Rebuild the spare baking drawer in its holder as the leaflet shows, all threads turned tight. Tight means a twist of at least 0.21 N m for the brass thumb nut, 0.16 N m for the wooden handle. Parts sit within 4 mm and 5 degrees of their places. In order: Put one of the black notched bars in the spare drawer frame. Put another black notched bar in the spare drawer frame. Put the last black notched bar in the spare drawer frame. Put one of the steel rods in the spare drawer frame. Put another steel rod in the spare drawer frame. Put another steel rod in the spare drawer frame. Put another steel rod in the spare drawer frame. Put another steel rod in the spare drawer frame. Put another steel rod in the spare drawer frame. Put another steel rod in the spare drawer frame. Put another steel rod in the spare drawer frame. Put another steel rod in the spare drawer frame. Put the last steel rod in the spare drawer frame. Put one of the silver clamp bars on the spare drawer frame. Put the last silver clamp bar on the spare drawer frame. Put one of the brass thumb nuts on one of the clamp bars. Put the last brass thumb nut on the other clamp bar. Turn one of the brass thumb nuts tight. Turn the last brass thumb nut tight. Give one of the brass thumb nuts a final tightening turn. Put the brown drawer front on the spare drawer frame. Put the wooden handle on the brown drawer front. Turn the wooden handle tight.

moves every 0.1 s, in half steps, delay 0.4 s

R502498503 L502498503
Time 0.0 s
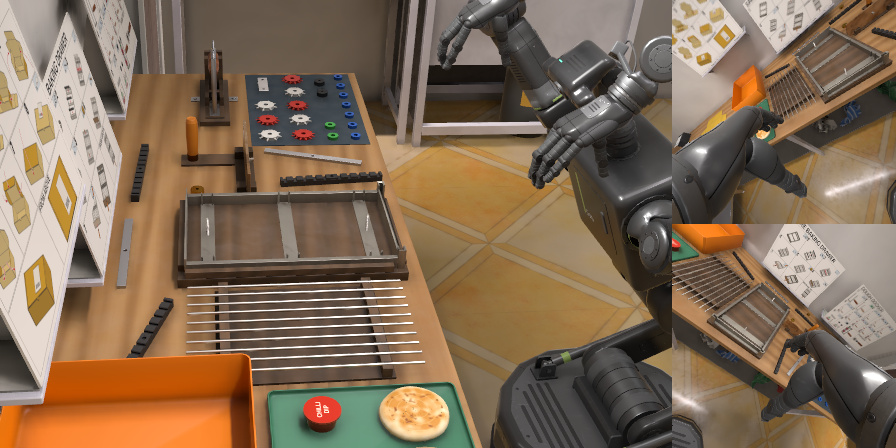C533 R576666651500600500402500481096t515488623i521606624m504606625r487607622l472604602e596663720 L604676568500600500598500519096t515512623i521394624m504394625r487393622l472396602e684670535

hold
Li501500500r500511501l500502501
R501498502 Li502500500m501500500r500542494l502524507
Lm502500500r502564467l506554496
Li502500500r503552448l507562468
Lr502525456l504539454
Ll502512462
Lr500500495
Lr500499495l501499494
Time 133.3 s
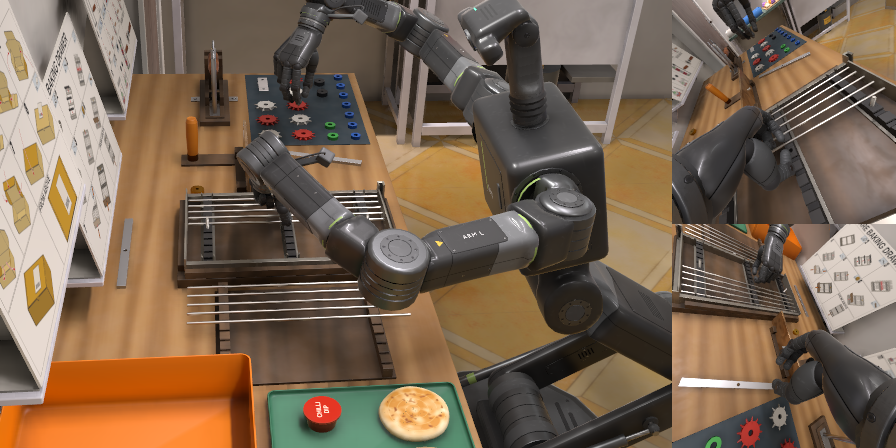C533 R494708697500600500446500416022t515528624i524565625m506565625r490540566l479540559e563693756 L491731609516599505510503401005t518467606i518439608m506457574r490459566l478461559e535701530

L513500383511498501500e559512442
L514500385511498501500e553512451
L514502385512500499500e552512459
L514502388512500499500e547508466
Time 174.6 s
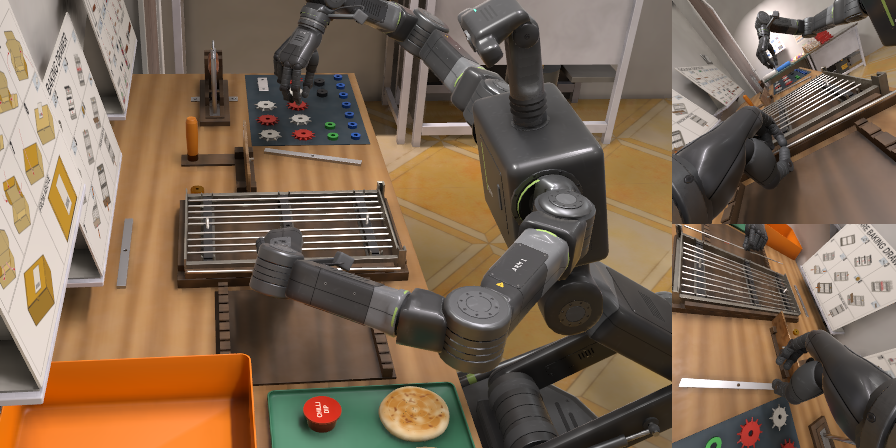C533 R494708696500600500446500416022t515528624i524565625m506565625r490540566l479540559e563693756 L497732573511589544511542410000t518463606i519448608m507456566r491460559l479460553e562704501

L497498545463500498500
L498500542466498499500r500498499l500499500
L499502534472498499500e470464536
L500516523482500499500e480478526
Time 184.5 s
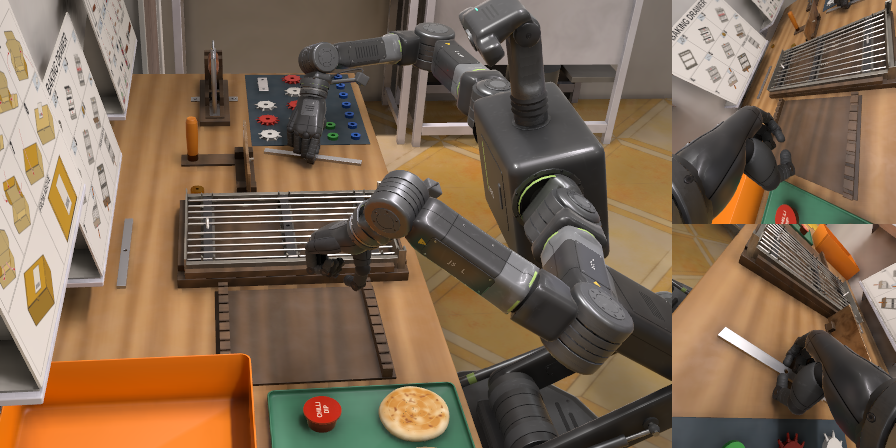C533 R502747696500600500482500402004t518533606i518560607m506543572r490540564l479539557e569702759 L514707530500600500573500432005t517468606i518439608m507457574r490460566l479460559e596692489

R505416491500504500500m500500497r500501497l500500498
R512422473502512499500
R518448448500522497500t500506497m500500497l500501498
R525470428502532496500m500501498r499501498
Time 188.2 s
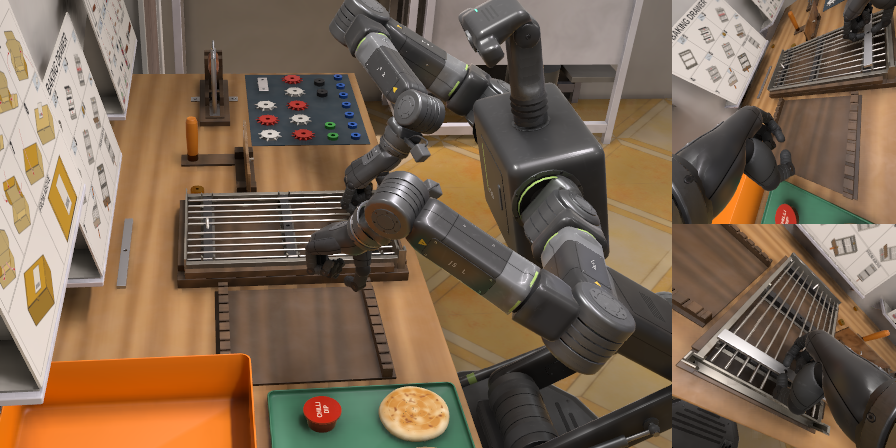C533 R529730616512599501401512488005t518533606i519559608m506545563r490543556l478542550e523664692 L515708530500600500573500432005t517468606i518439608m507457574r490460566l479460559e597691489

R500504503
R501508504
R502508503
R501508502
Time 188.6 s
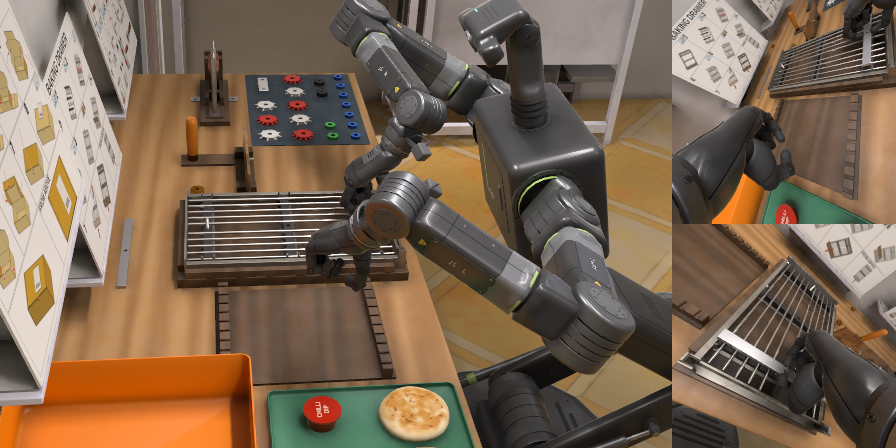C533 R529731617509600499401509488005t518533606i518559608m506545563r490543556l478542550e523664693 L515708530500600500573500432005t517468606i518439608m507457574r490460566l479460559e597691489

R501508502
R501510502
R504510502
R501498502
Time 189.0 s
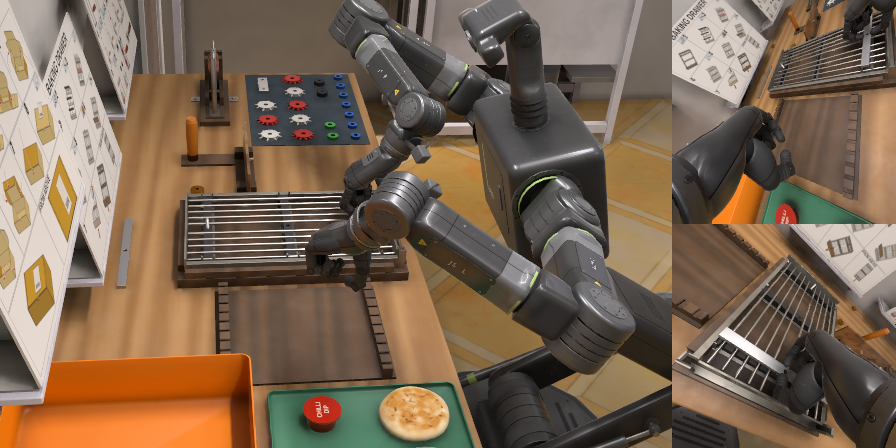C533 R529732617509600499401509488005t518533607i518559608m506545563r490543556l478542550e522665693 L514708530500600500573500432005t517468606i518439608m507457574r490460566l479460559e597691489

R501496502
hold
hold
hold
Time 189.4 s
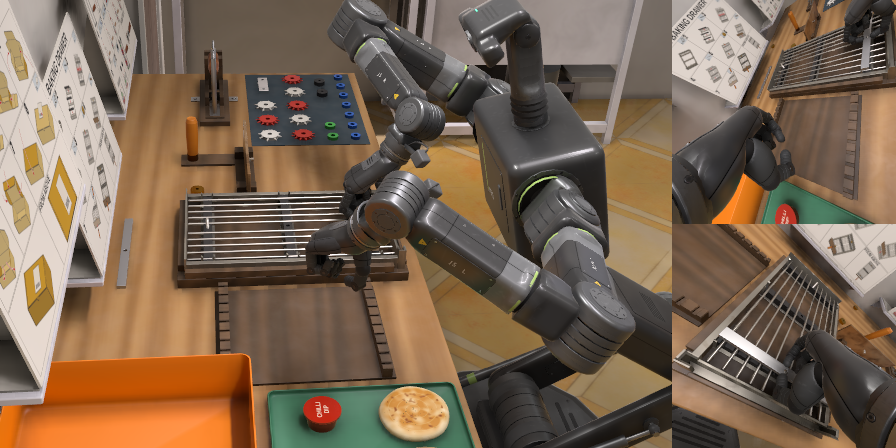C533 R529734617509600499401509488005t518533607i518559608m506545563r490543556l478542550e522666693 L515707530500600500573500432005t517468606i518439608m507457574r490460566l479460559e597691489

hold
R502496503
R502484503
R501474502
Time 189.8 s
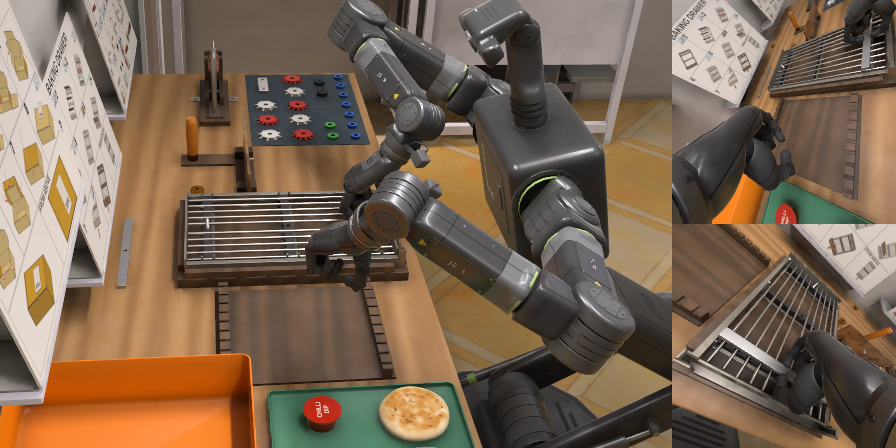C533 R529734617509600499401509488005t518533607i518559608m506545563r490543556l478542550e522666693 L515708530500600500573500432005t517468606i518439608m507457574r490460566l479460559e597691489

R501478502
hold
hold
hold
hold
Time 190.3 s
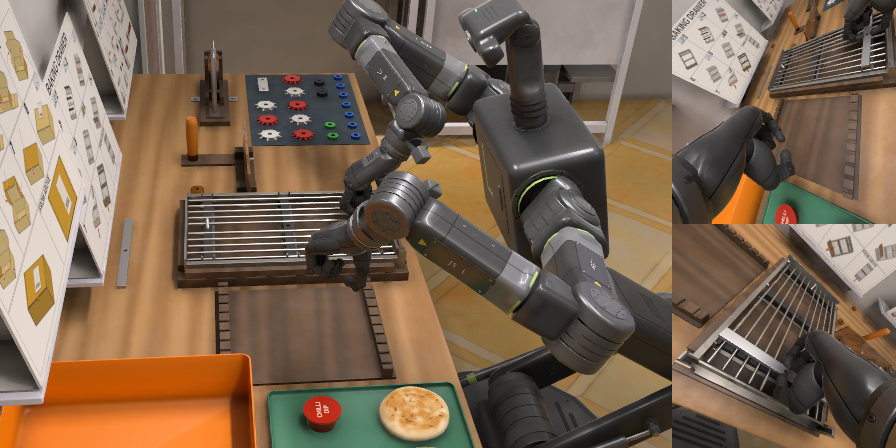C533 R529732617509600499401509488005t518533607i518559608m506545563r490543556l478542550e522665693 L514708530500600500573500432005t517468606i518439608m507457574r490460566l479460559e597691489

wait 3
R503498500500498503500
R503498500501496504500
R503498500501496504500
R502502503501496504500
R502506503500498503500
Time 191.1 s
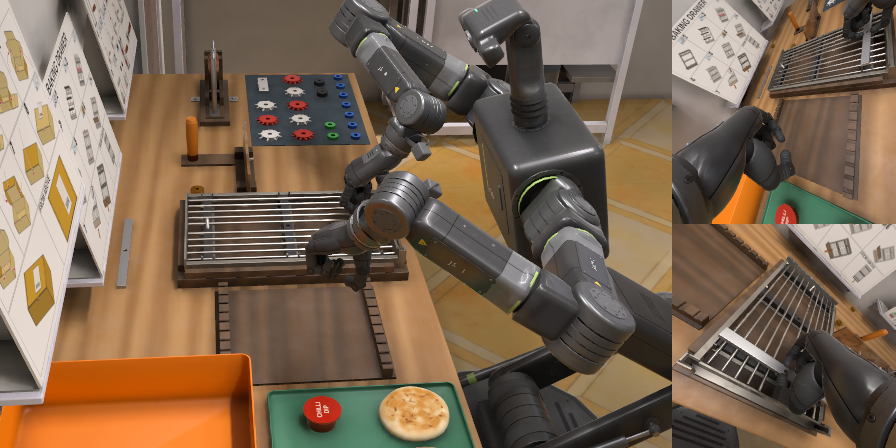C533 R529731617509600499401509488005t518533607i518559608m506545563r490543556l478542550e523665693 L515708530500600500573500432005t517468606i518439608m507457574r490460566l479460559e597691489

R502508503
R501508502
R501510502
R503510500
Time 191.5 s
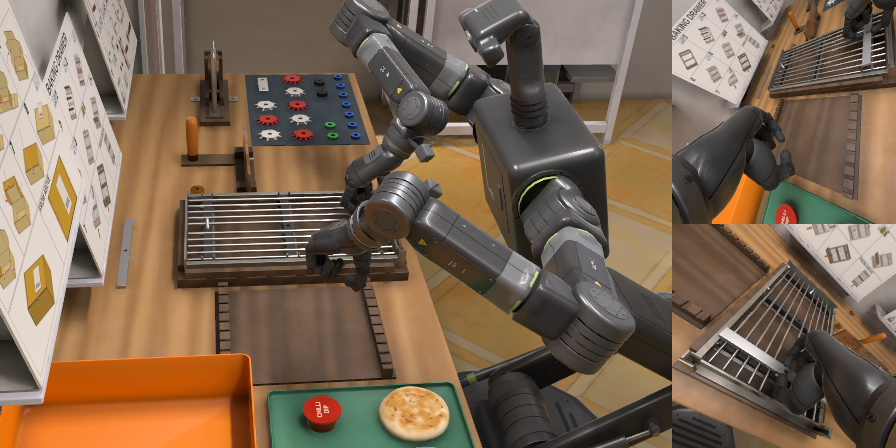C533 R529731616506600500401506486005t518533607i518559608m506545563r490543556l478542550e523664693 L515708530500600500573500432005t517468606i518439608m507457574r490460566l479460559e597691489

R501508502
R501508502
R502510503
R502510503
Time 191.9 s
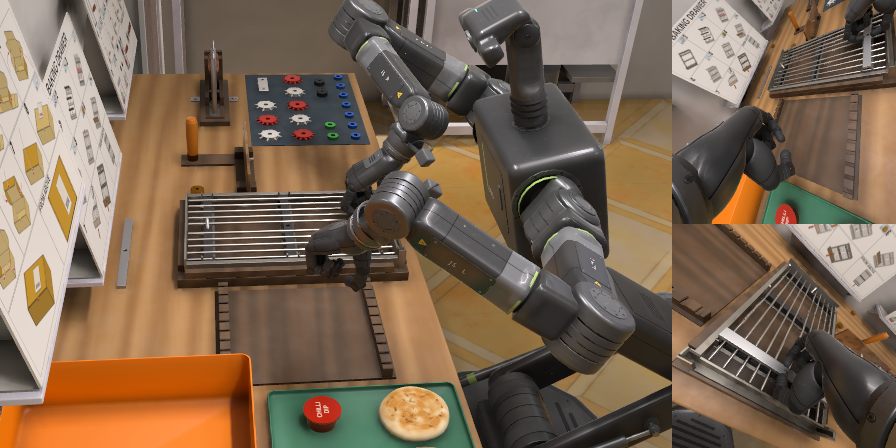C533 R529733617506600500401506485005t518533607i518559608m506545563r490543556l478542550e522665692 L514708530500600500573500432005t517468606i518439608m507457574r490460566l479460559e597691489

R501506502
R501498502
hold
hold
